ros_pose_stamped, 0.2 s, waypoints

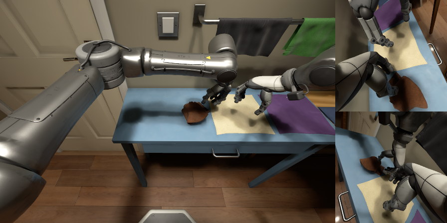R 504 -304 952, 1 0 -100, 84 54 0, 64, tips 12 11 134, 25 91 135, 6 92 136, -11 91 131. L 571 -186 906, -3 39 -92, -36 86 37, 47, tips 13 -19 134, 25 -82 135, 7 -82 136, -11 -83 132. Base. Head 0 48. Camera 134 -3 1332, 67 0 -75, 0 -100 0
right_pose: {position: {x: 0.5043, y: -0.3039, z: 0.9522}, orientation: {x: 0.480, y: 0.877, z: 0.000, w: 0.004}}
right_gripper: {position: 0.0644}
right_thumb: {thumb_x: 0.0120, thumb_y: 0.0108, thumb_z: 0.1341}
right_index: {index_x: 0.0250, index_y: 0.0911, index_z: 0.1354}
right_middle: {middle_x: 0.0062, middle_y: 0.0916, middle_z: 0.1356}
right_ring: {ring_x: -0.0115, ring_y: 0.0914, ring_z: 0.1315}
left_pose: {position: {x: 0.5715, y: -0.1859, z: 0.9061}, orientation: {x: -0.181, y: 0.963, z: 0.196, w: 0.023}}
left_gripper: {position: 0.0468}
left_thumb: {thumb_x: 0.0134, thumb_y: -0.0193, thumb_z: 0.1342}
left_index: {index_x: 0.0248, index_y: -0.0823, index_z: 0.1353}
left_middle: {middle_x: 0.0067, middle_y: -0.0824, middle_z: 0.1357}
left_ring: {ring_x: -0.0114, ring_y: -0.0830, ring_z: 0.1317}
base: {forward: 0.0000, left: 0.0000, turn_left: 0.000}
head: {pan: -0.001, tilt: 0.837}

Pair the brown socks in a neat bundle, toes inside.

right_pose: {position: {x: 0.5043, y: -0.3041, z: 0.9520}, orientation: {x: 0.480, y: 0.877, z: 0.000, w: 0.004}}
right_thumb: {thumb_x: 0.0125, thumb_y: 0.0106, thumb_z: 0.1342}
right_index: {index_x: 0.0248, index_y: 0.0918, index_z: 0.1354}
right_middle: {middle_x: 0.0059, middle_y: 0.0916, middle_z: 0.1355}
right_ring: {ring_x: -0.0115, ring_y: 0.0918, ring_z: 0.1315}
left_pose: {position: {x: 0.5656, y: -0.1859, z: 0.9157}, orientation: {x: -0.191, y: 0.967, z: 0.167, w: 0.020}}
left_gripper: {position: 0.0569}
left_thumb: {thumb_x: 0.0124, thumb_y: -0.0133, thumb_z: 0.1342}
left_index: {index_x: 0.0248, index_y: -0.0883, index_z: 0.1353}
left_middle: {middle_x: 0.0067, middle_y: -0.0884, middle_z: 0.1357}
left_ring: {ring_x: -0.0114, ring_y: -0.0890, ring_z: 0.1317}
base: {forward: -0.0001, left: -0.0002, turn_left: 0.000}
